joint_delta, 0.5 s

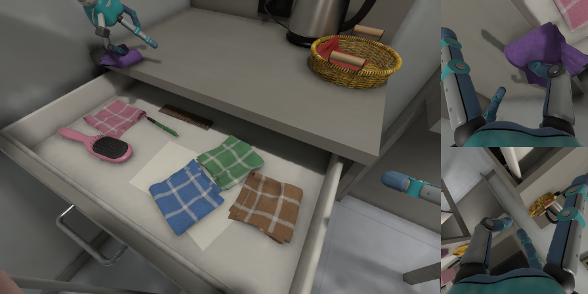R joints 40 44 -83 142 -10 -93 84, 345 -130 238, 77 18 -61, 59 15 79, 16, tips 0 -15 123, 96 0 109, 0 15 123, -96 0 108. L joints 37 77 -59 79 80 -37 13, 520 554 174, 48 0 -88, -88 1 -48, 56, tips 0 38 124, 96 0 109, 0 -32 123, -96 0 109. Torso joints 448. Base. Head 31 49. Camera 143 41 408, 56 34 -75, 52 -85 0

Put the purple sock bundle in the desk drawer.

R500500500500500500500499t500500500i501500499m500500499r500500500 L419584524619410611616495t500495499i500500500m500500500r500500500 B500500500 E499499
